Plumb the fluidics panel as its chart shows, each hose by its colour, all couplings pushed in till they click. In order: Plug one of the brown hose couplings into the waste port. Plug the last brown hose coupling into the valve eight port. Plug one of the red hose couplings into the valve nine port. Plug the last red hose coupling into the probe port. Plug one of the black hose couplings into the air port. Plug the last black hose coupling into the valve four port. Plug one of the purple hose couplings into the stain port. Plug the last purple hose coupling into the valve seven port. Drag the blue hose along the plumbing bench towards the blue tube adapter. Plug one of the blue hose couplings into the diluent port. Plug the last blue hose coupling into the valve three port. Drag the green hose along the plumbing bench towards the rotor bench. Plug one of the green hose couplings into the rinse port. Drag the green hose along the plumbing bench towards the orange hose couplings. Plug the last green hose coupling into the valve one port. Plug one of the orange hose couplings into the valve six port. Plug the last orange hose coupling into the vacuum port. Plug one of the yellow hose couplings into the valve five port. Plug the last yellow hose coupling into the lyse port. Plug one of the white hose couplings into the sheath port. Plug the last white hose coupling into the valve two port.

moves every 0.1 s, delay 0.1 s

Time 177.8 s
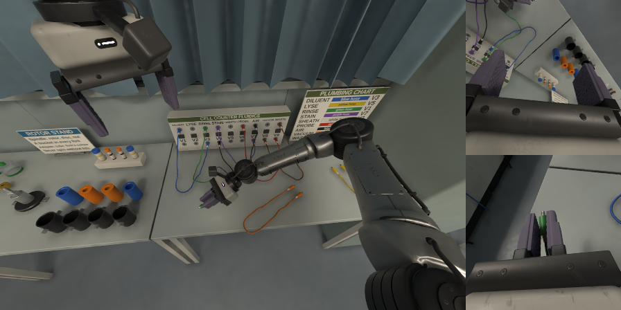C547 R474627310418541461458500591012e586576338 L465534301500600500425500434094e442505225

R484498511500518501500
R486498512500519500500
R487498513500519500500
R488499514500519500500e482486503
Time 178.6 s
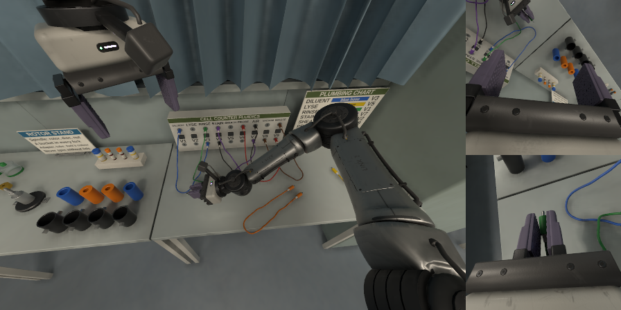C547 R462627321410542510512500599012e571566340 L465535301500600500425500434094e442506225

R489498518500519499500
R489499520500519499500
R490499521500519499500
R491499521500519498500
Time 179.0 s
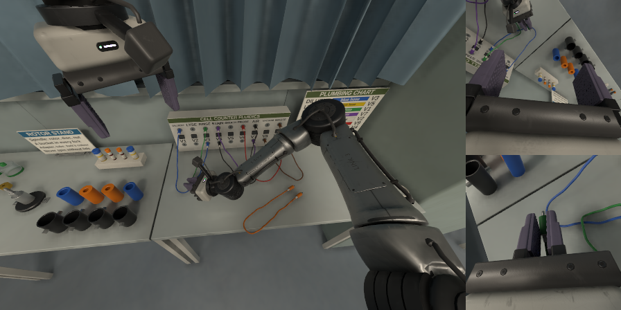C547 R458626330417543535539500592012e561564340 L465535301500600500425500434094e442506225

R491499521499519498500
R491499523499519499500
R492499523499518499500
R493500524499519499500
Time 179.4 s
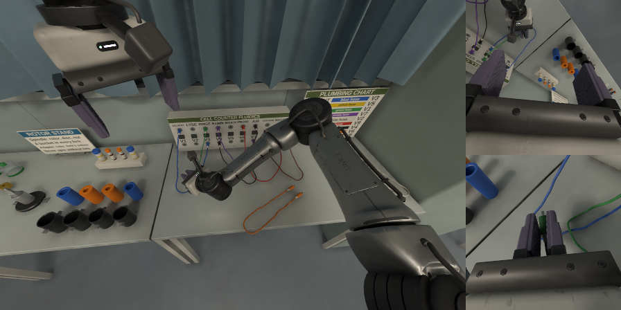C547 R454626339430545556562500578012e552563339 L465535301500600500425500434094e442506225

R494500525499519499500
R495501524499519499500
R496502524499518499500e478498495
R497503526499518499500e479501495
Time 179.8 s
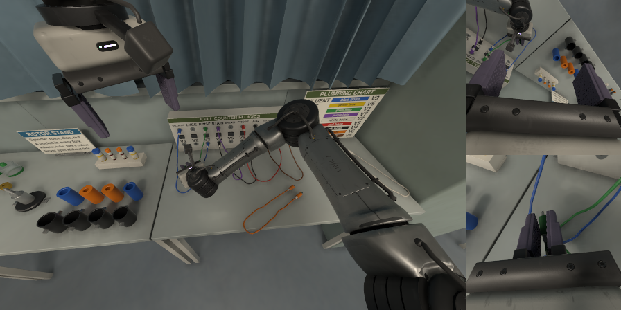C547 R451626350449547572581500558012e543564337 L465535301500600500425500434094e442506225

R497503528499519499500
R497506529499519499500
R497507532499519499500
R497509536499519499500
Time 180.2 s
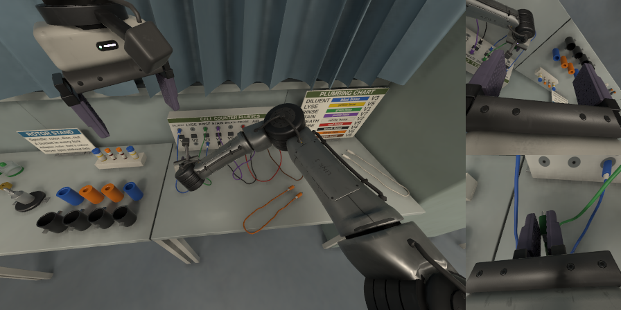C547 R450629363471549582594500533012e534567335 L465535301500600500425500434094e442506225

R496512541499517500500
R496519545500515500500
R490518537501511500500
R478509519
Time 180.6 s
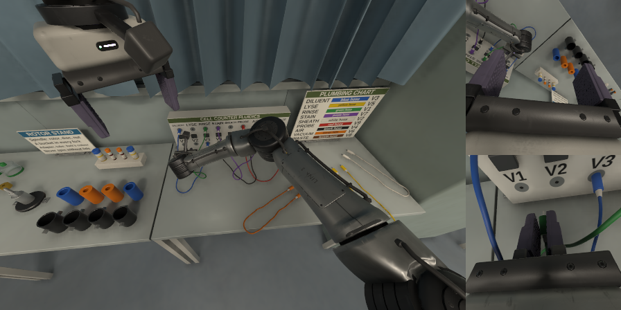C547 R447635380491550586599499511012e524576330 L465535301500600500425500434094e442506225

R473502508501501501500
R479501509
R489501512
R496500511
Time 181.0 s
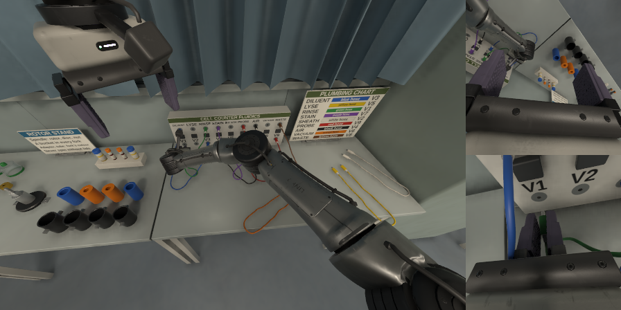C547 R439636384492549587600500510012e515581325 L465535301500600500425500434094e442506225

R499500507
R500500503
hold
hold
hold
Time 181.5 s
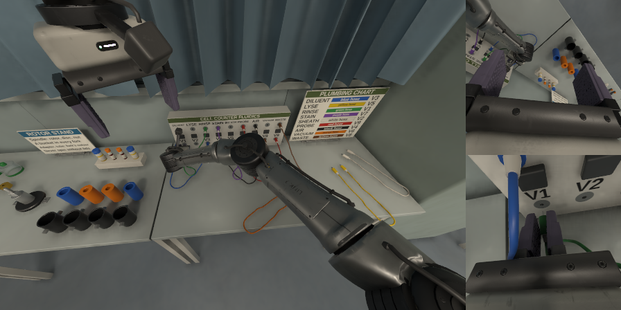C547 R438636386491549587599500510012e515582325 L465535301500600500425500434094e442506225

R499499505
R498498509
R498498510501500500500
R499498510
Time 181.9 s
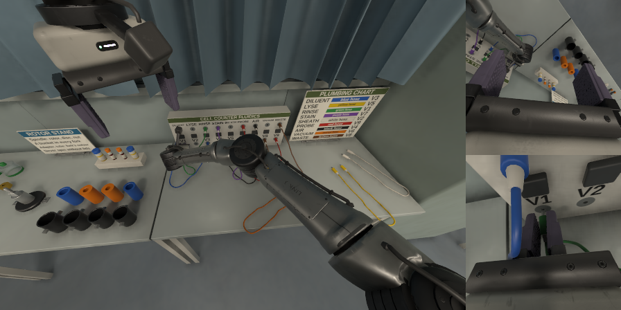C547 R438636389491548587599500510012e513582324 L465535301500600500425500434094e442506225

R499497511501500500500
R498496516502500500500
R498494522
R498492526503499501500
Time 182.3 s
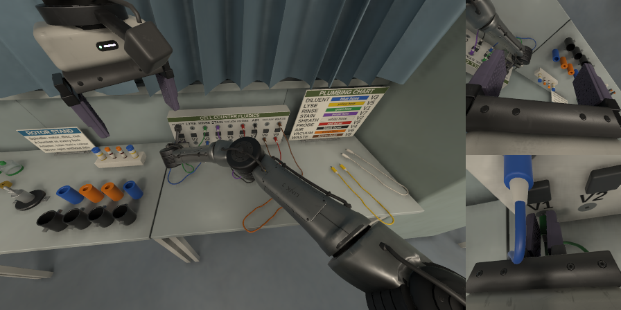C548 R437636391492549587600499509012e511583323 L465535301500600500425500434094e441505226

R498492526504499501500
R499492523
R499494512502499501500
R500497502501500501500e505494503
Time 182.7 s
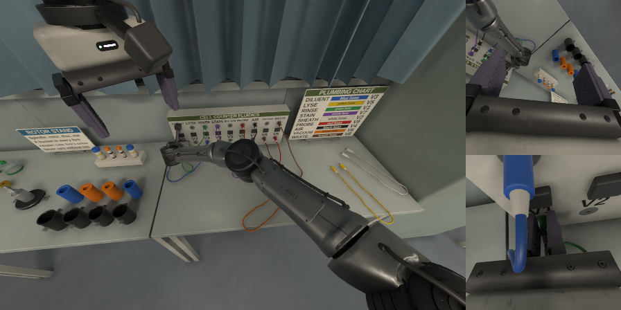C548 R437636392492549587599499510012e511584323 L465535301500600500425500434094e442505226

R500498500501500501500
hold
hold
hold
